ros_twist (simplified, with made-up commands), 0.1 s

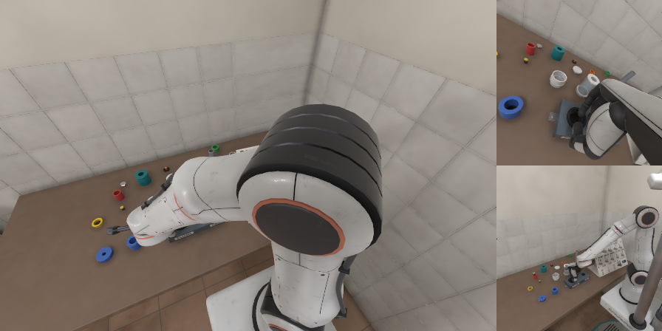R 449 224 64, 2 4 -100, 95 -31 0, 6, tips 24 47 154, 25 86 157, 9 62 105, -14 57 94, -31 56 85. Base. Camera 15 125 737, 64 -28 -71, -40 -92 0

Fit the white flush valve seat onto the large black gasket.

twist: {linear: {x: 0.000, y: 0.000, z: 0.000}, angular: {x: 0.00, y: 0.00, z: 0.00}}
gripper: {position: 0.006}
thumb: {thumb_x: 0.000, thumb_y: 0.000, thumb_z: 0.000}
index: {index_x: 0.000, index_y: 0.000, index_z: 0.000}
middle: {middle_x: 0.000, middle_y: 0.000, middle_z: 0.000}
ring: {ring_x: 0.000, ring_y: 0.000, ring_z: 0.000}
little: {little_x: 0.000, little_y: 0.000, little_z: 0.000}
cmd_vel: {linear: {x: 0.000, y: 0.000}, angular: {z: 0.00}}
